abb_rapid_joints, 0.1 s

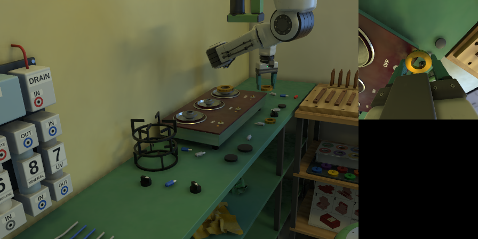R joints 14 66 85 90 -65 -94 -54, 555 -436 123, 0 -1 -100, -73 -68 0, 65. Torso joints 488. Base. Camera -3 1261 658, 50 -79 -37, -86 -51 -6
MoveAbsJ [14.1,65.5,85.0,89.6,-65.2,-94.1,-54.4], vmax, fine, tool0;
g_MoveTo 64.9;
Set_torso [488.2];
Set_base [0.0,0.0,0.0];

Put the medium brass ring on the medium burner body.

MoveAbsJ [4.2,64.8,86.3,97.7,-65.4,-96.7,-59.7], vmax, fine, tool0;
g_MoveTo 51.2;
